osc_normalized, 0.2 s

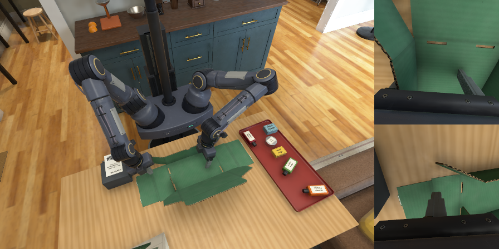R 393 -223 47, 2 27 -96, 0 96 27, 0. L 408 41 15, 3 -17 -98, 100 0 3, 89. Base. Camera 849 -153 901, -60 17 -78, 35 93 -6

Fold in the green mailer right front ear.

[-0.215, -0.098, 0.022, -0.007, 0.016, -0.002, 1.00, 0.000, 0.000, 0.000, 0.000, 0.000, 0.000, -0.61, 0.000, 0.000, 0.000]
